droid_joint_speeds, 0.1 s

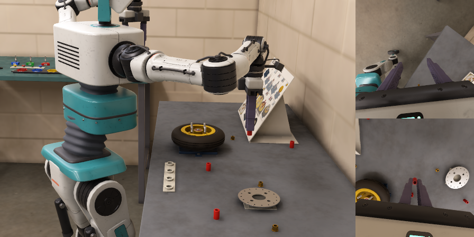R joints 111 83 -102 115 95 -96 68, 370 -408 1009, 1 -1 -100, -59 -81 0, 15. L joints 135 64 -109 105 -66 106 -45, 390 336 1151, 0 0 -100, 100 6 0, 76. Torso joints 390. Base. Camera -688 -1435 1486, 57 76 -30, 81 -59 2

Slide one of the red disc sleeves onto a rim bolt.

[-0.13, -0.55, 0.14, 0.40, 0.15, 0.14, 0.94, 1.00, 0.00, 0.01, 0.00, 0.00, 0.00, 0.00, 0.00, 0.41, 0.000, 0.000, 0.000, 0.00]
